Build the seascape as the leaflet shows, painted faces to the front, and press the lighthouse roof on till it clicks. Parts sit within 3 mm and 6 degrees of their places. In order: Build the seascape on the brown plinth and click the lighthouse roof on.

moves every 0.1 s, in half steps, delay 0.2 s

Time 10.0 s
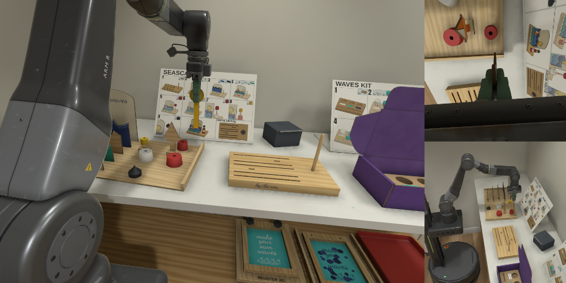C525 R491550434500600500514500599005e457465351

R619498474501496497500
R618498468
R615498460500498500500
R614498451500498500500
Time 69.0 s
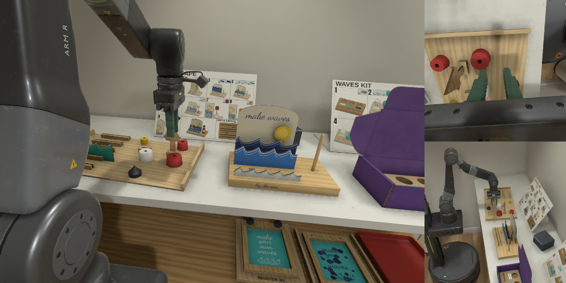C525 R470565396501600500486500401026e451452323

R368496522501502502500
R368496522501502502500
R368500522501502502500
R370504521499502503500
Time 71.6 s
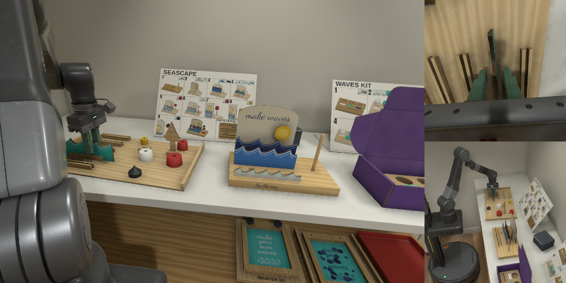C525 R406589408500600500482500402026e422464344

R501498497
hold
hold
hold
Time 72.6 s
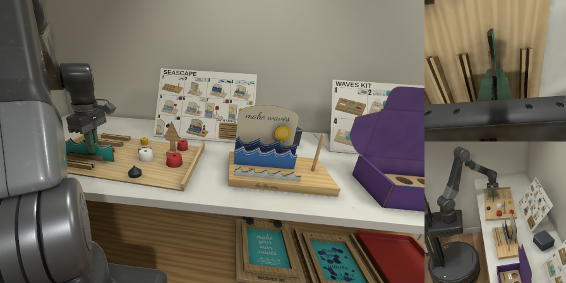C525 R406589408500600500482500402005e422464344

R549416491
R586436489500498500500
R617460485
R632480482500498500500
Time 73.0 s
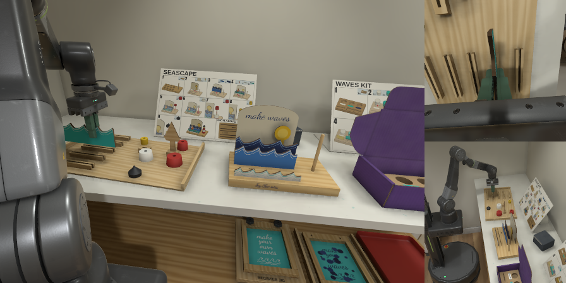C525 R414571407500600500483500401005e432457333

R634490481
R634494481499498498500
R635494480
R637496482501496497500
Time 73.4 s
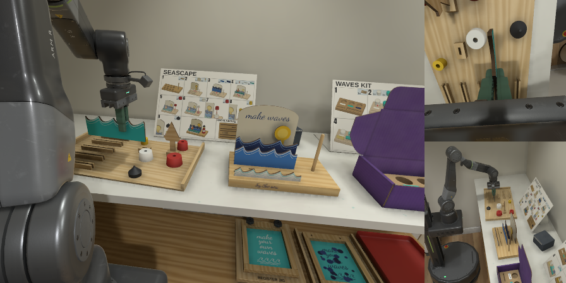C525 R438567403499600500484500401005e440454328

R637496482
R637496482499498498500
R635494483499498498500
R635494483501496497500
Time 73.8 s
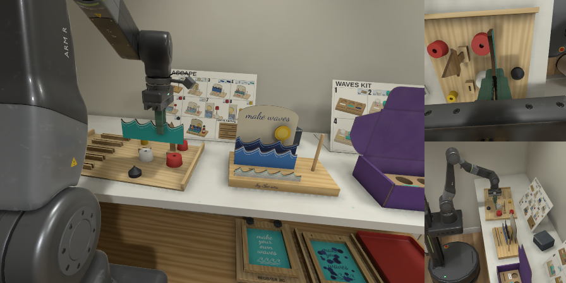C525 R468566399500600500486500401005e449453326

R634496481
R634496481499498498500
R635496483499498498500
R635496483499496498500
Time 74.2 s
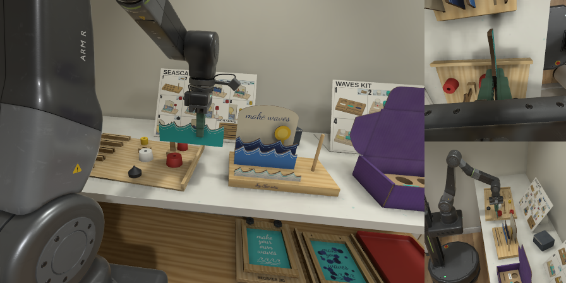C525 R497565395500600500488500401005e459454328

R635496483
R635502483
R629516482502498499500
R605540485
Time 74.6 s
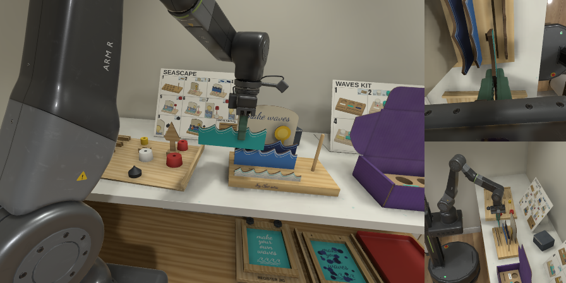C525 R526564390500600500490500400005e472458333

R574562489
R537568495
R511560498
R497534499
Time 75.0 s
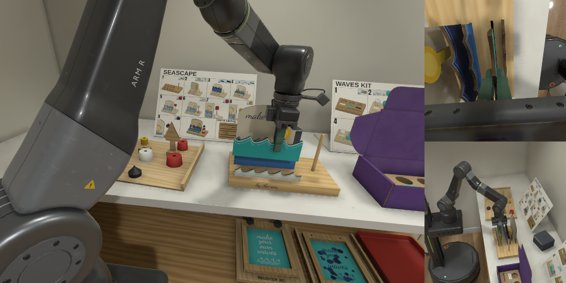C525 R549572387499600500491500400005e486465339

R497512499
hold
hold
hold
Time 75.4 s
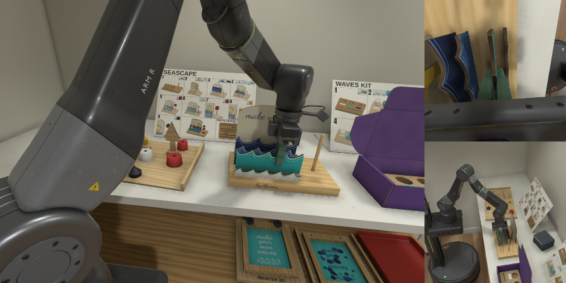C525 R551581387500600500491500400005e490468342

hold
R496498498
R494496499
hold
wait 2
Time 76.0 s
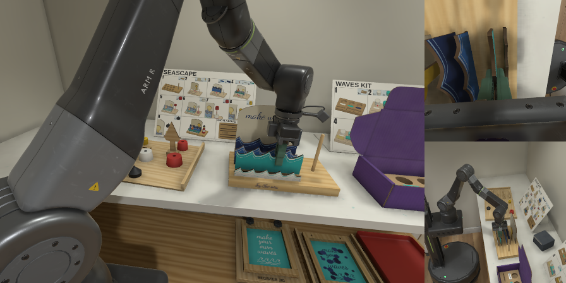C525 R551581387500600500491500400005e489468342

R499506498
R498512497
R498512497
R497508499
R497506499
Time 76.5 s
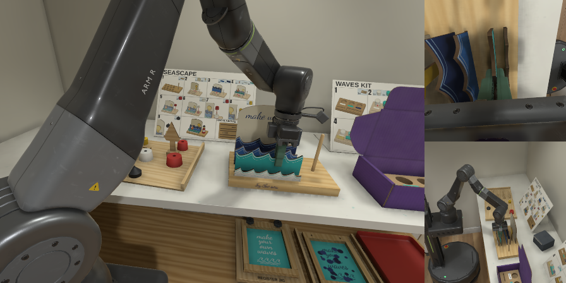C525 R551582387500600500491500400005e490469342

R499506498
R499504498
hold
hold
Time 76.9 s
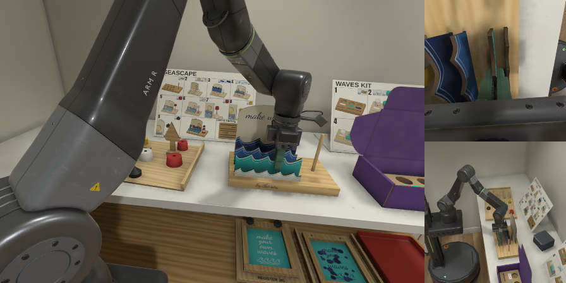C525 R551584387500600500491500400005e491470343

hold
R498504497
R498510497
R499512498
R497510499
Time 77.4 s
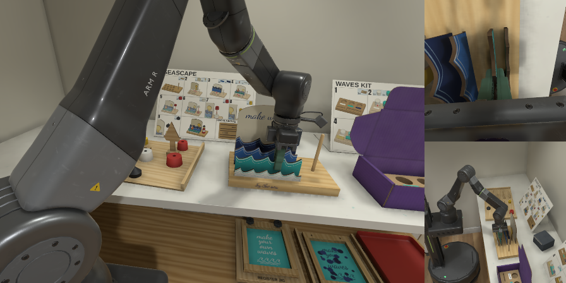C525 R551585387500600500491500400005e491470343

R497508499
R498504497500500500510
R498502497500500500508
hold
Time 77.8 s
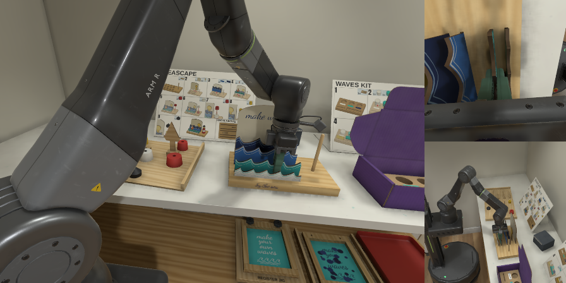C525 R551588387500600500491500400005e492471344

hold
hold
hold
hold
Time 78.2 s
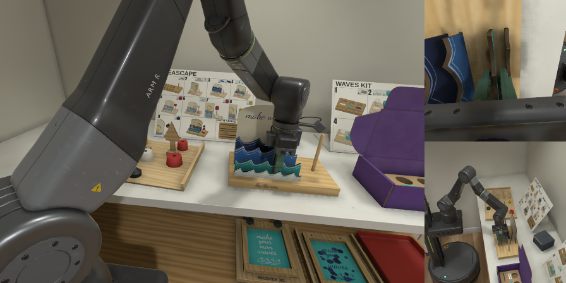C525 R551588387500600500491500400013e492471345

hold
hold
R497470499
R497438499
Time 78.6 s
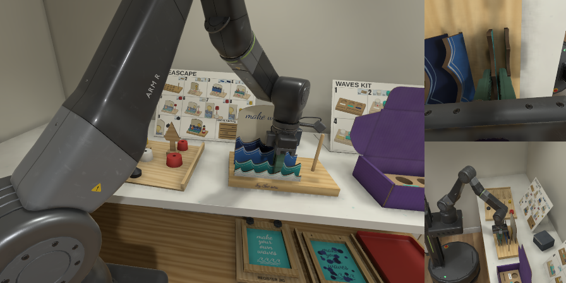C525 R551588387500600500491500400013e492471345

R494408499
R488394503
R463404513
R432424524500502500519
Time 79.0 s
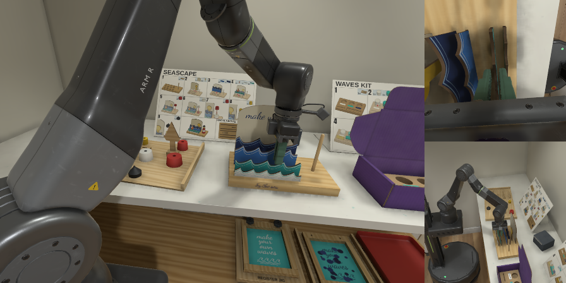C525 R550573387500600500491500400013e486465338

R405450534
R390468540500502500500
R383478541500504500500
R382480542
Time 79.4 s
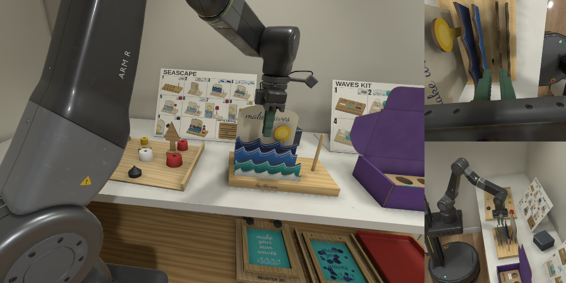C525 R537560392500600500490500400013e476460335

R383480541499504503500
R384480543499506503500
R384480543
R382480542500504500500
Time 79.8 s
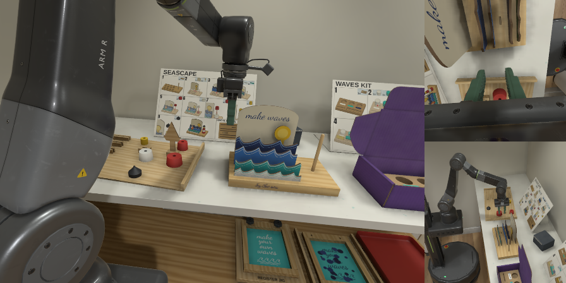C525 R509555403500600500487500401032e462456333

R383480541
R386484542501504502500
R400504537
R419526530
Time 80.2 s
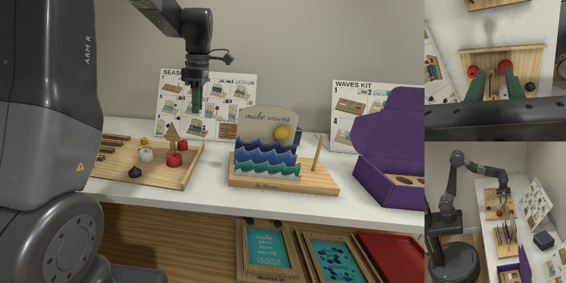C525 R487551412501600499484499401032e455456333

R450540519
R478544507
R493530500
hold
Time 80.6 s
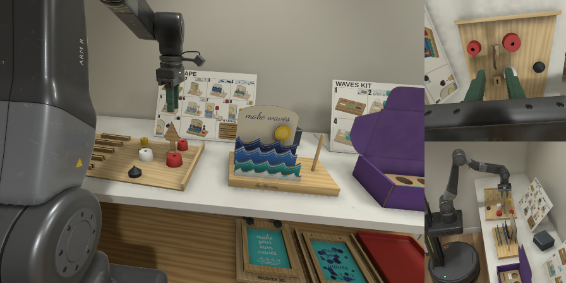C525 R469555419500600500483500401032e450457338

hold
hold
hold
hold
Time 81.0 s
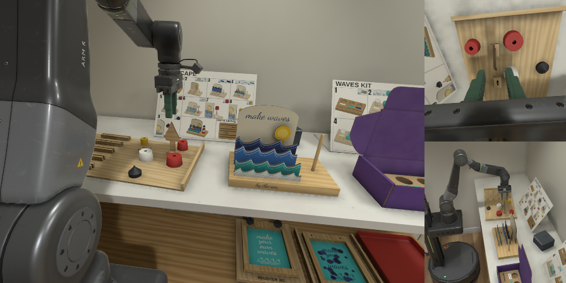C525 R468559420500600500483500401032e450458339

R503498498
hold
hold
hold
R501522497
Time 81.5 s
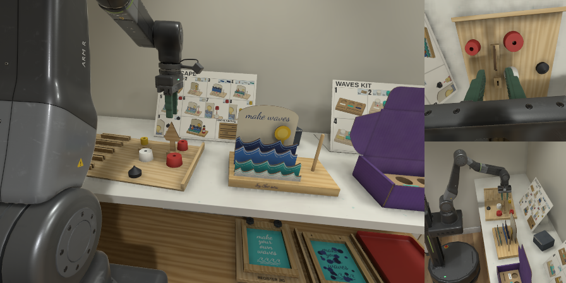C525 R469559420500600500483500401032e450458339

R501546497
R499564498
R499568498
R499560498
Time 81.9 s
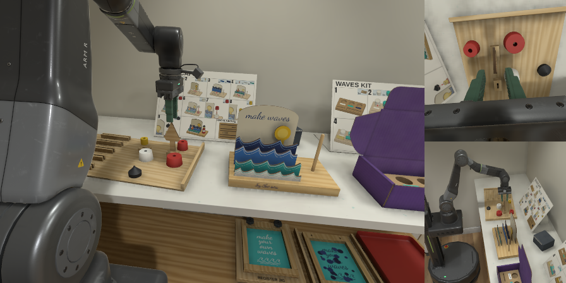C525 R469566420500600500483500401032e450460343

R501544497
R501522497
hold
R499498498
